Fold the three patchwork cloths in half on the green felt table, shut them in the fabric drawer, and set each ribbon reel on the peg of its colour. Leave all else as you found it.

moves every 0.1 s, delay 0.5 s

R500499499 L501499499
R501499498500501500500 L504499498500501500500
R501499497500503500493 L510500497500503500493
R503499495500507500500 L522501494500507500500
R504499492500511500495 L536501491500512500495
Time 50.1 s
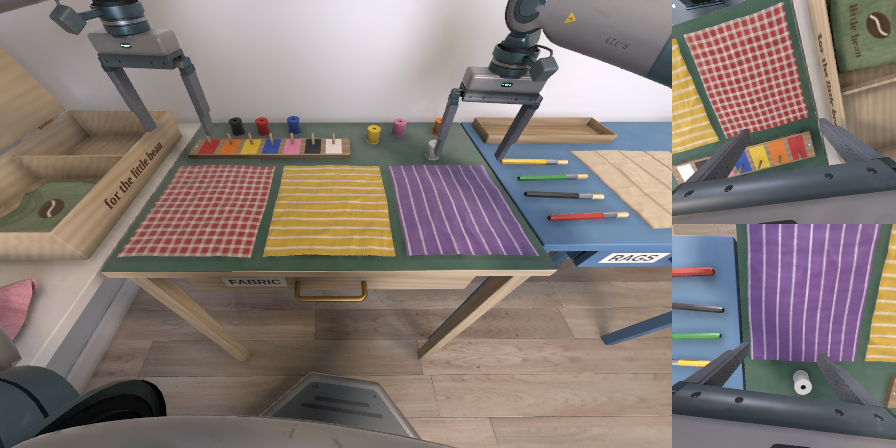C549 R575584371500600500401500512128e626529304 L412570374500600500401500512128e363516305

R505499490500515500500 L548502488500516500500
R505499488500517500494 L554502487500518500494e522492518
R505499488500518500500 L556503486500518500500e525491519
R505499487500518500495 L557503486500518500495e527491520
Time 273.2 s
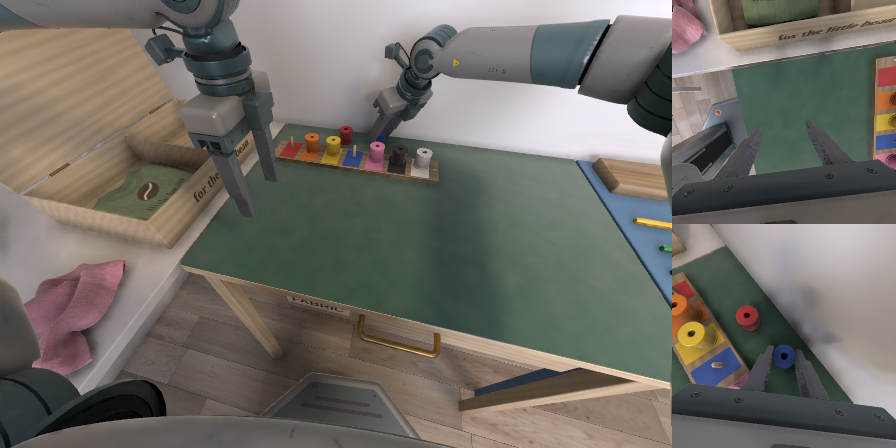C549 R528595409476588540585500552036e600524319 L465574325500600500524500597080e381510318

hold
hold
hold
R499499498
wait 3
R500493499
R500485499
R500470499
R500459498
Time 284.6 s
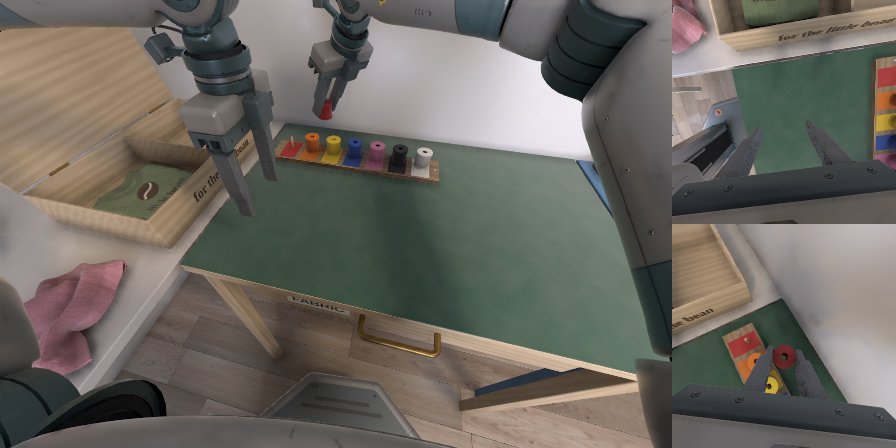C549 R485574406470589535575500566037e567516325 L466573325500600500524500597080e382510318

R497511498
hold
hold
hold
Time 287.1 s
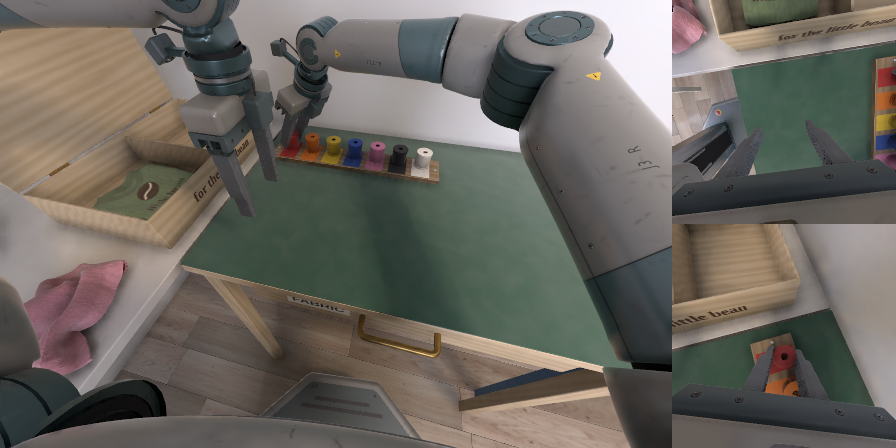C549 R467592400464588529562500578037e559527328 L466574325500600500524500597080e382510318

hold
hold
hold
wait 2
R500492498
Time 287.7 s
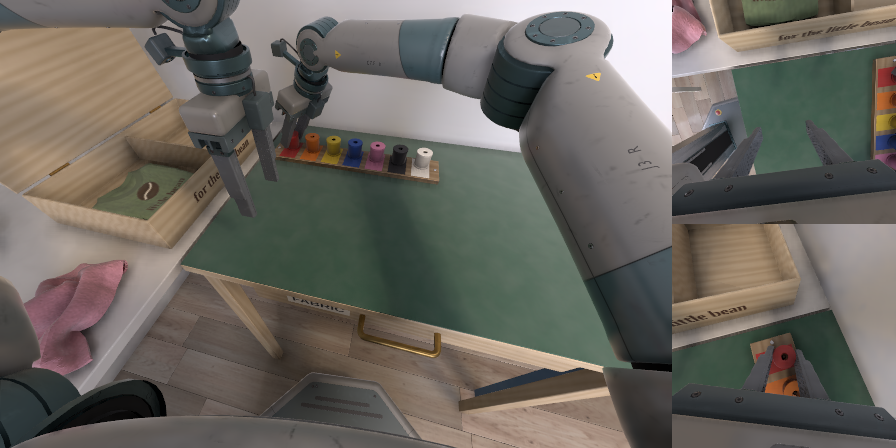C549 R467592400464589529562500578050e559527328 L466574325500600500524500597080e382510318

R501484498500500501503
R501468499
R502456498500500500506
R508450493
R515453486500500500506
R528466476
R538478468500500500506e548476487
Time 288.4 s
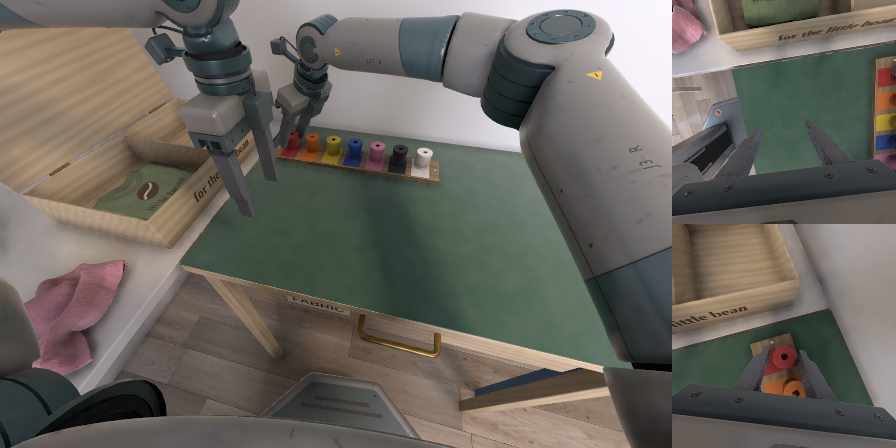C549 R467589400463588529562500578053e559525328 L466574325500600500524500597080e382510318

R545487462500500500500
R546490461500500500506
R546492460
R546493461499500500507
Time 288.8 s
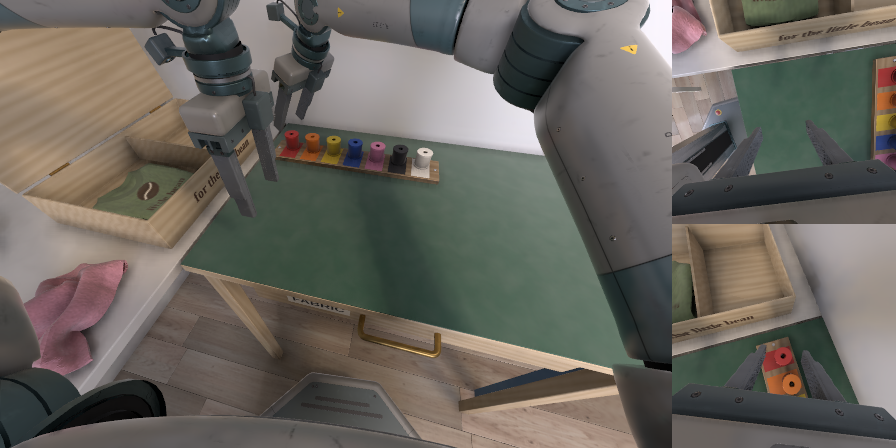C549 R470574398464588529563500578065e564516325 L466574325500600500524500597080e382510318

R546492460
R546492460499500500506
R546492460
R546492460499500500506
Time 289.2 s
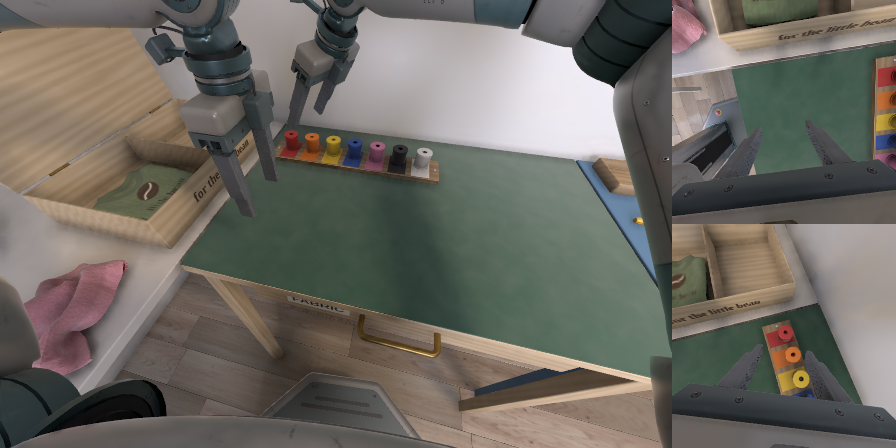C549 R483569386463588530563500578077e583509319 L466574325500600500524500597080e381510318

R547493460e547496470
R547492460499499499506
R547492460
R545492460500500499506
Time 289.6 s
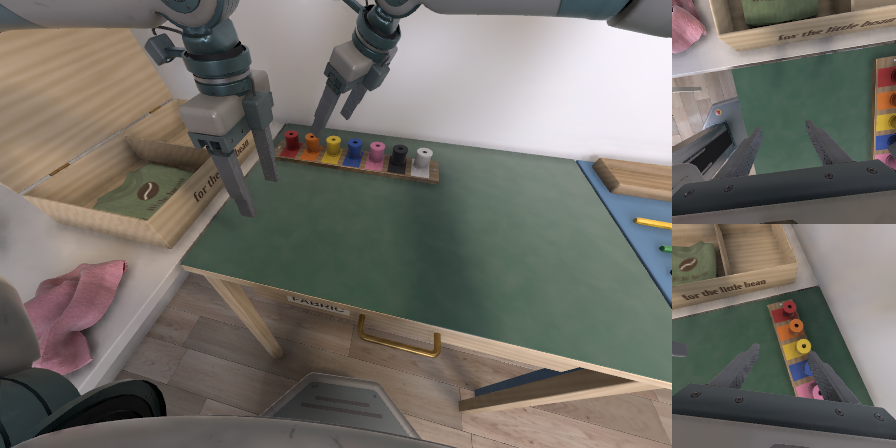C549 R499567373463588530563500578090e601506311 L465574325500600500524500597080e381510318

R544493461500500500500
R542493464
R534494471e531505471
R524496479
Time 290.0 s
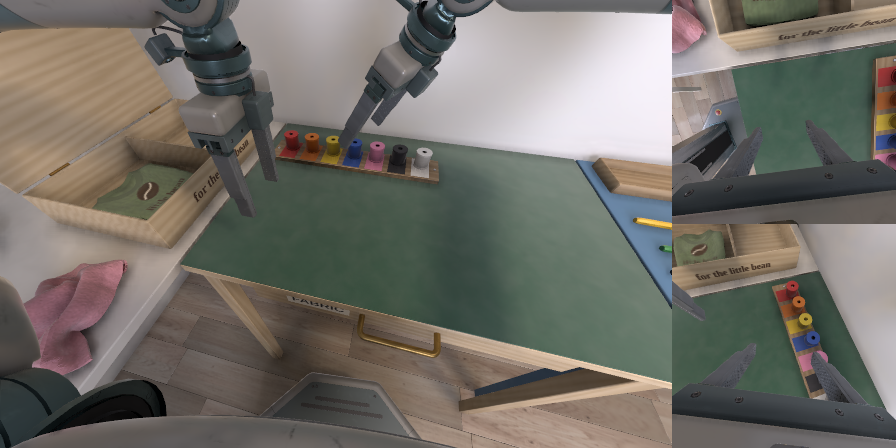C549 R514564360463588530563500578102e617504300 L465573325500600500524500597080e381510318

R512497488
R505498495499500499503
hold
hold
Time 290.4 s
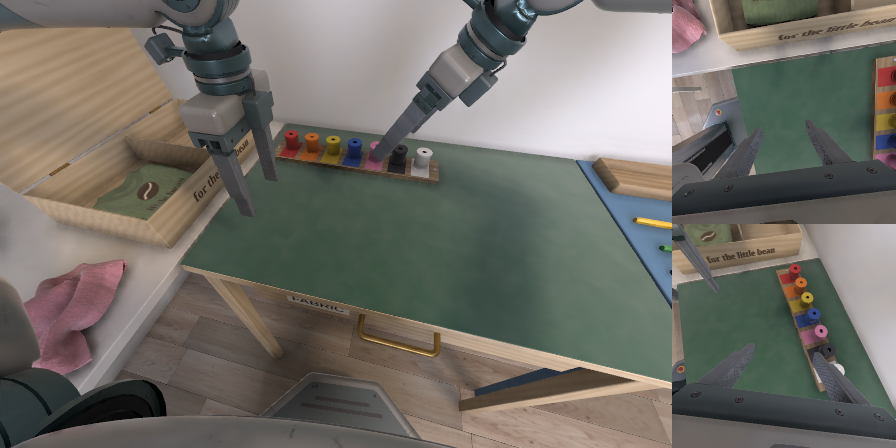C549 R529562348463588531563499578108e631506288 L465573325500600500524500597080e381510319

hold
hold
hold
hold
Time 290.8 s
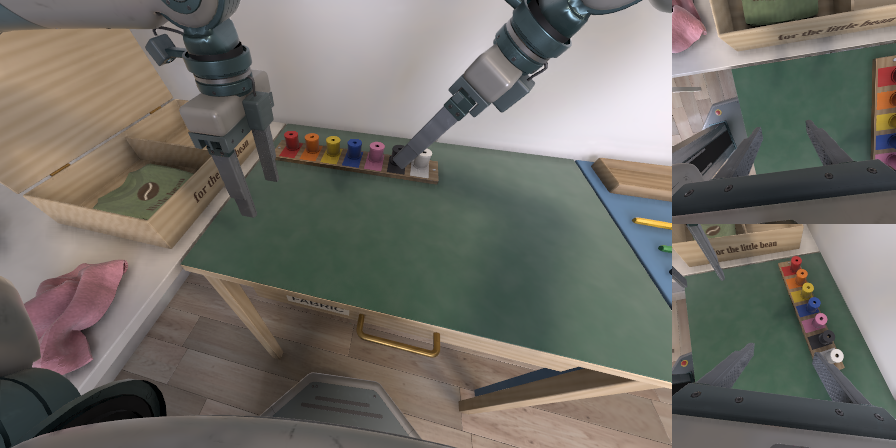C549 R533561344464588530563500578111e633506285 L465574325500600500524500597080e381510319

hold
R499500499
hold
hold
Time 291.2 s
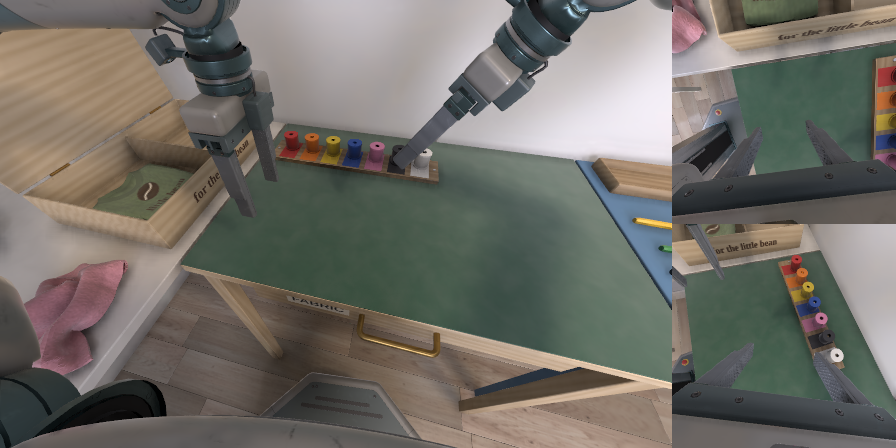C549 R533561344464588530563500578111e633506285 L465574325500600500524500597080e381510319

hold
hold
hold
hold
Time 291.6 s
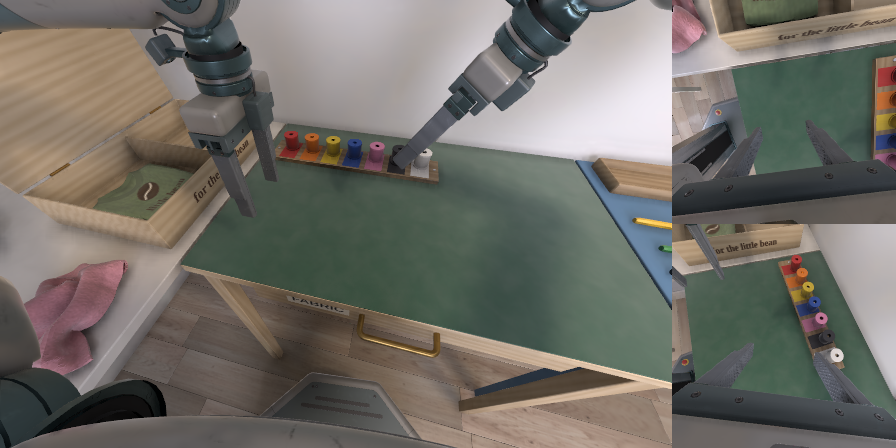C549 R533561344464588530563500578111e633506285 L465574325500600500524500597080e381510319

done
